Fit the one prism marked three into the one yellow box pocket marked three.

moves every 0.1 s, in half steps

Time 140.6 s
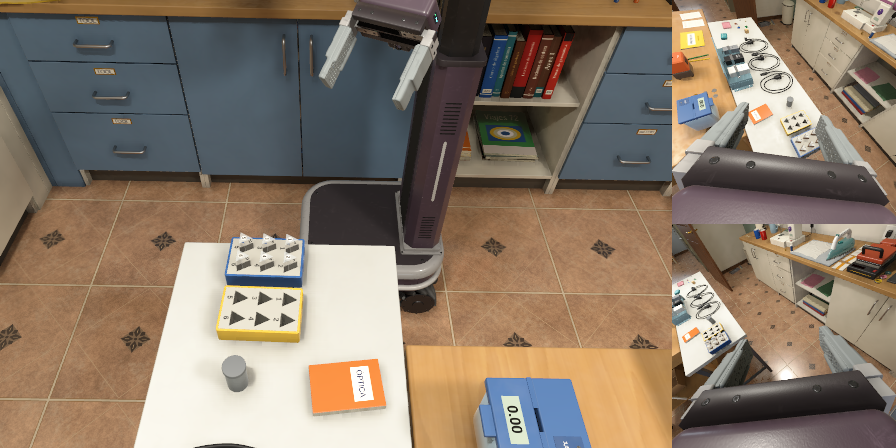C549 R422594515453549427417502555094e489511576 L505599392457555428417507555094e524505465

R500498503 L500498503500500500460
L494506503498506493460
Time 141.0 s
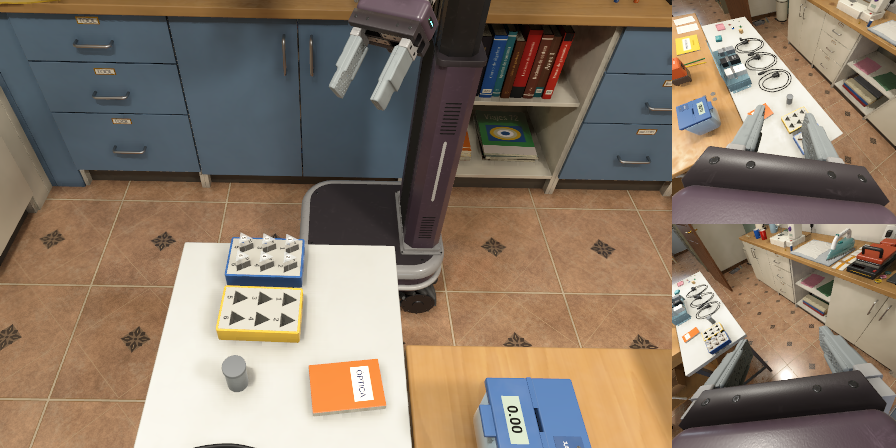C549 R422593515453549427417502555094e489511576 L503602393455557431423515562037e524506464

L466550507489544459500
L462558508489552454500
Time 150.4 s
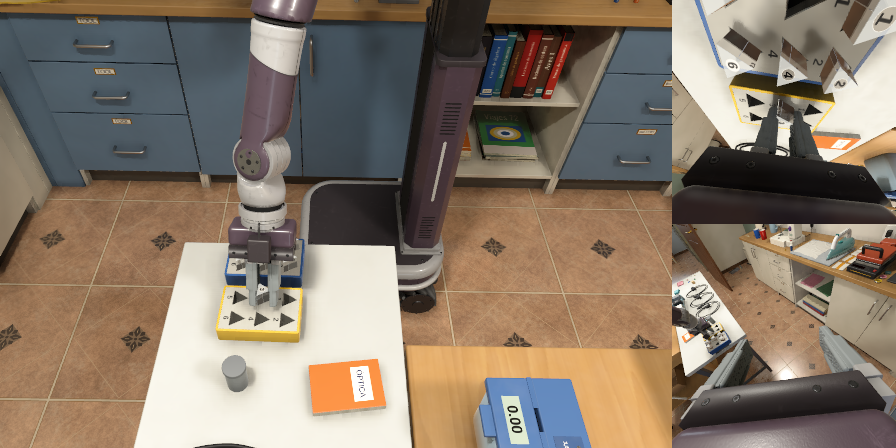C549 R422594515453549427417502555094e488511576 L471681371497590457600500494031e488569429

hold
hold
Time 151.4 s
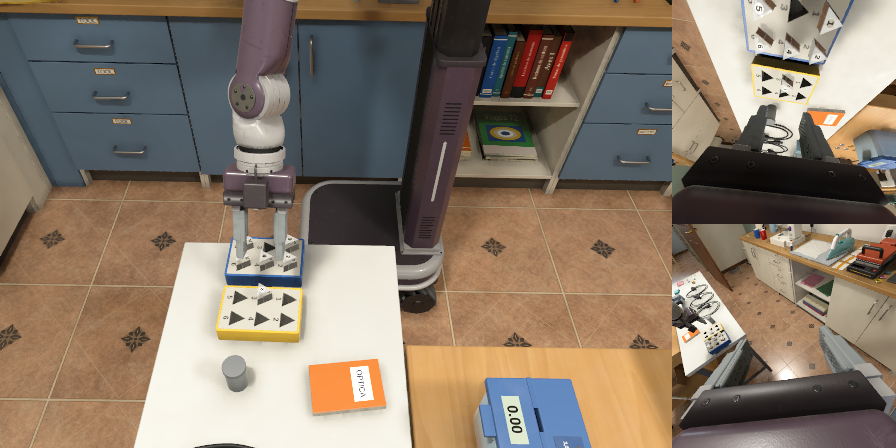C549 R422594515453549427417502555094e488511576 L472658378497590456600500493045e489547434

L503466520
L503486508
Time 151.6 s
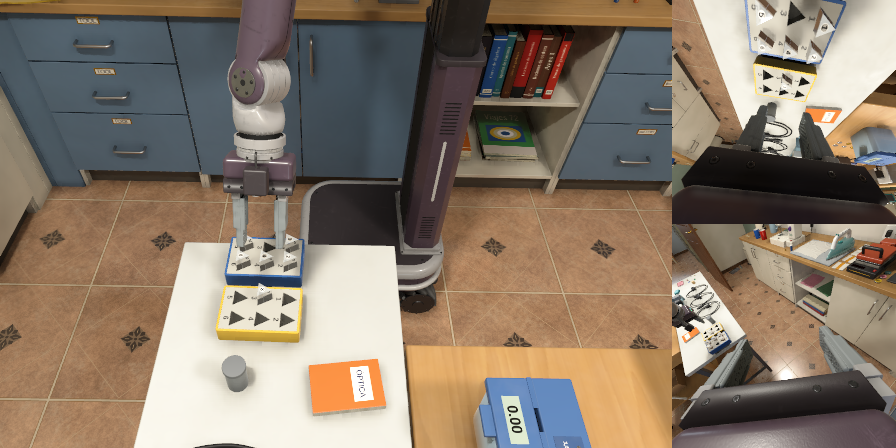C549 R422594515453549427417502555094e488511576 L472655379497590456600500493045e489543436

hold
hold
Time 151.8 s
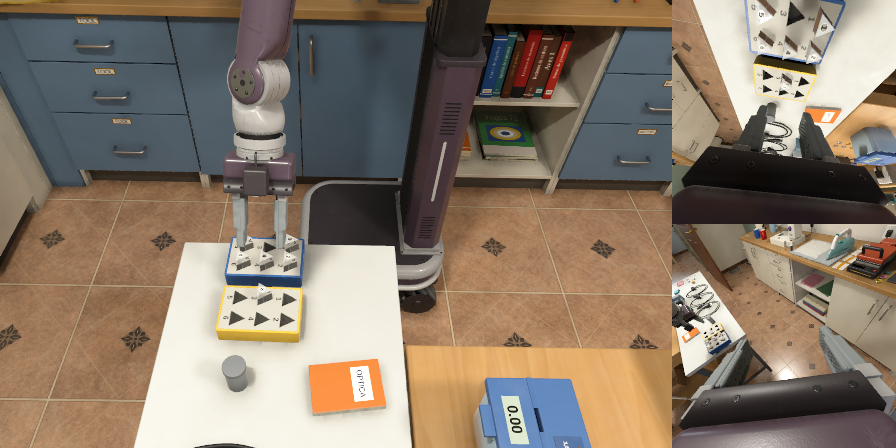C549 R422594515453549427417502555094e488511576 L472655379497590457600500494045e489543436

hold
hold
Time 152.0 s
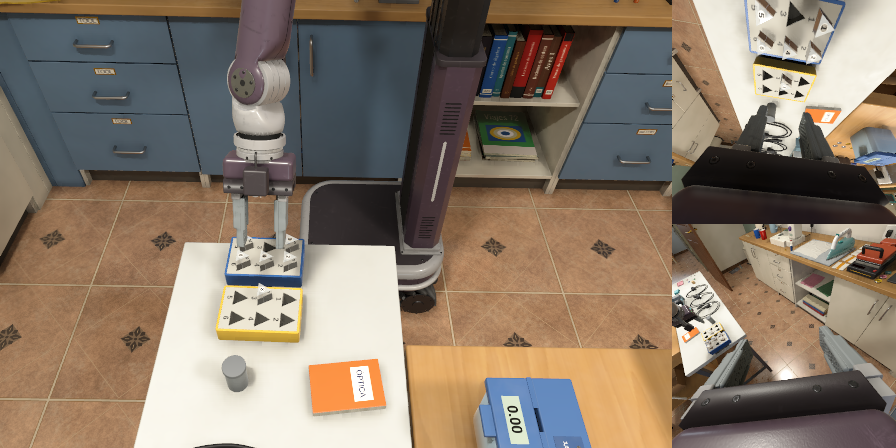C549 R422594515453549427417502555094e488511576 L472655379497590457600500494045e489543436

hold
hold
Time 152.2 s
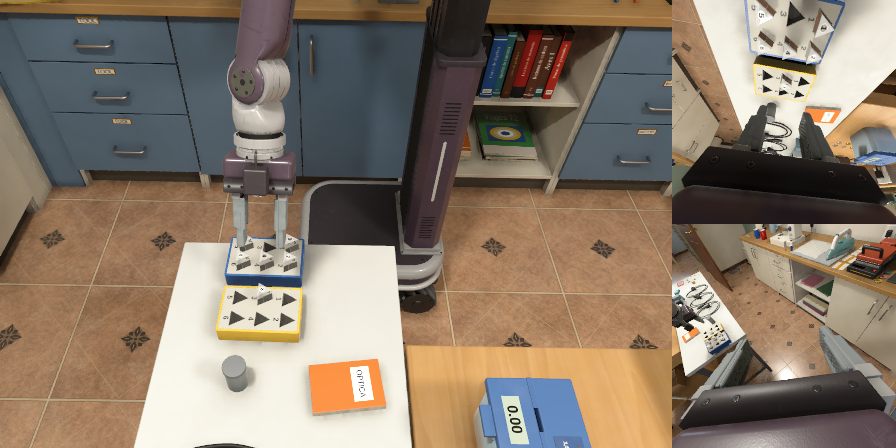C549 R422594515453549427417502555094e488511576 L472655379497590457600500494045e489543436

hold
hold
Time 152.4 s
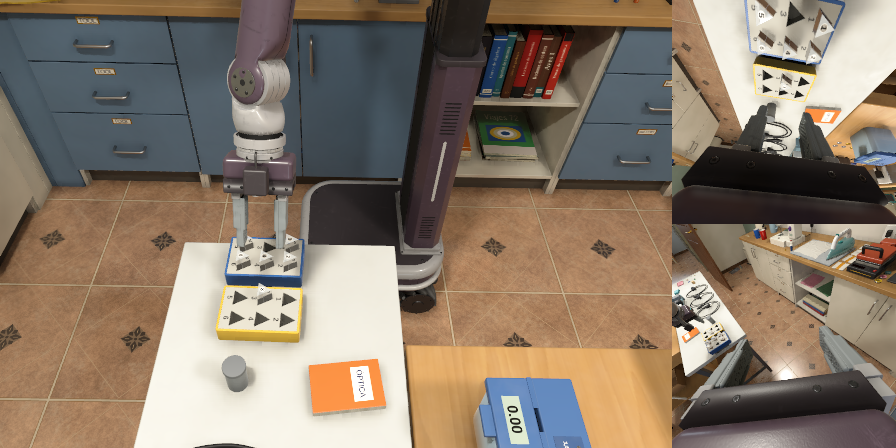C549 R422594515453549427417502555094e488511576 L472655379497590457600500494045e489543436

hold
hold
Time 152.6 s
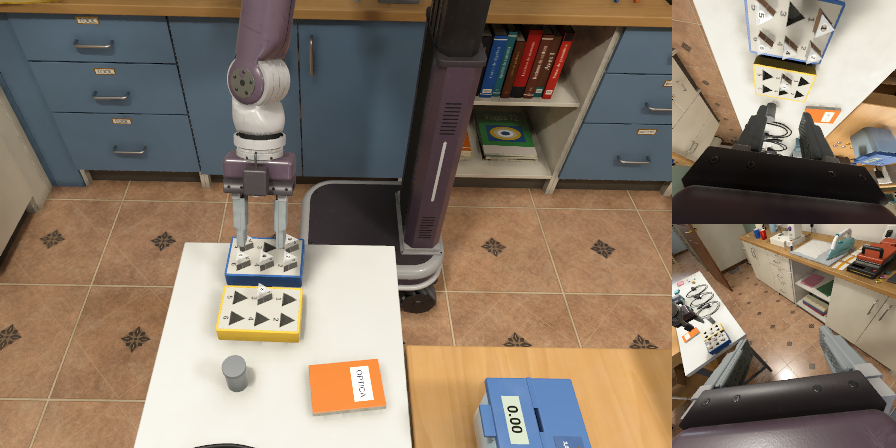C549 R422594515453549427417502555094e488511576 L472655379497590457600500494045e489543436

hold
hold
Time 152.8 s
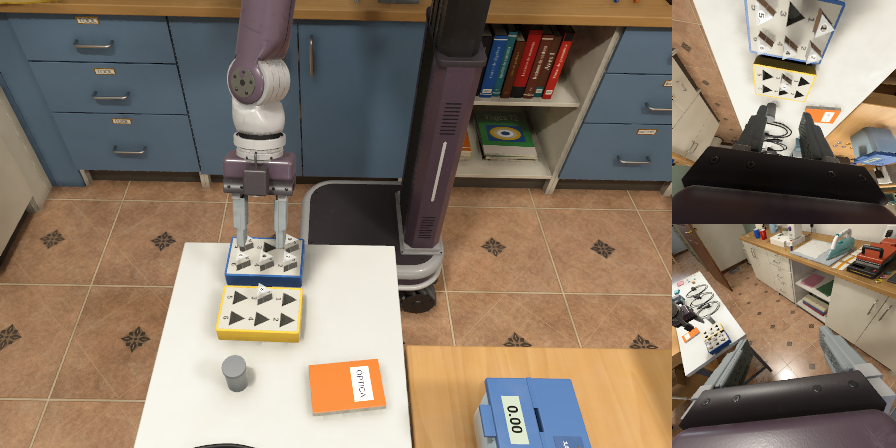C549 R422594515453549427417502555094e488511576 L472655379497590457600500494045e489543436

done
